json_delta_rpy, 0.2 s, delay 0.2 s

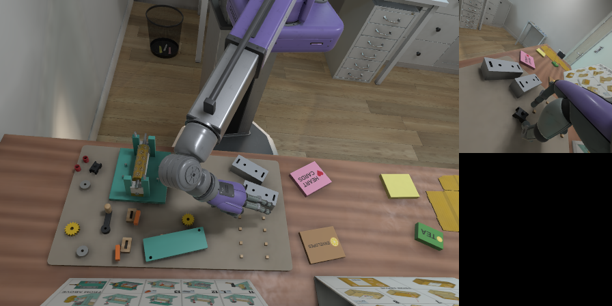R 577 -252 48, 2 10 -99, 15 98 10, 72, tips 20 24 122, 21 72 123, 4 150 97, -18 141 93, -16 28 69. Base. Camera 885 -458 766, -52 28 -81, 23 96 18

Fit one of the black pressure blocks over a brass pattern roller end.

{"arm": {"position": {"x": -0.1, "y": -0.5, "z": -3.3}}}
